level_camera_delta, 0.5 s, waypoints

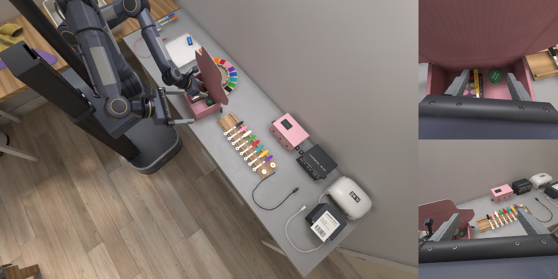R -81 635 356, 85 45 29, 31 3 -95, 110. L -31 943 634, 62 76 21, 33 0 -95, 71. Base. Camera 1063, 0 94 34, 100 0 0

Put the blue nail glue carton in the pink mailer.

R500500500500500500500 L414494678504504489503
